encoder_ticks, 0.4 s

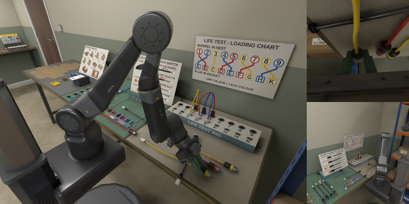R joints 59 52 117 -143 36 -9, 298 -446 34, 1 -71 -71, 100 2 0, 22. Torso joints 466. Base. Camera -145 -575 605, 65 56 -51, 64 -76 -2
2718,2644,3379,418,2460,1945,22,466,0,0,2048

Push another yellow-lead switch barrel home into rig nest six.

2690,2490,3439,522,2420,1840,0,466,0,0,2048
